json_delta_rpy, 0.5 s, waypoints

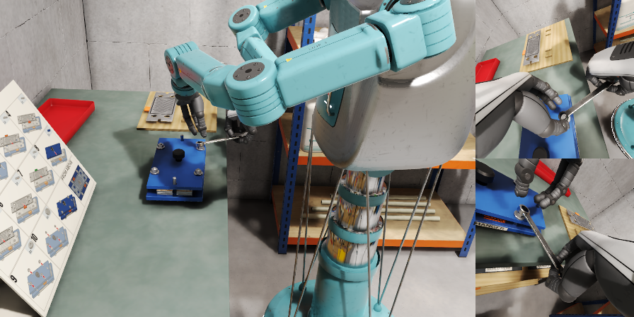R 329 -98 45, 0 0 -100, 75 -66 0, 0, tips 17 40 106, 19 50 107, 7 45 63. L 433 -45 107, -31 13 -94, -38 89 25, 30, tips 15 -24 124, 24 -69 125, 7 -69 125. Base. Camera 399 1045 635, -5 -87 -49, -100 3 5

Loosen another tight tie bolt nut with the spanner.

{"right": {"position": {"x": -0.1, "y": 0.0, "z": -0.2}, "thumb": {"thumb_x": 1.0, "thumb_y": 6.1, "thumb_z": -4.1}, "index": {"index_x": 0.9, "index_y": -5.1, "index_z": -4.0}, "middle": {"middle_x": 0.0, "middle_y": -0.2, "middle_z": 0.3}}, "left": {"position": {"x": -0.1, "y": 0.9, "z": -31.2}, "rotation": {"roll": 0.7, "pitch": -0.5, "yaw": -0.3}, "index": {"index_x": 0.0, "index_y": 0.1, "index_z": 0.0}, "middle": {"middle_x": 0.0, "middle_y": -0.5, "middle_z": 0.0}}, "base": {"forward": 0.1, "left": 0.1, "turn_left": 0.0}}
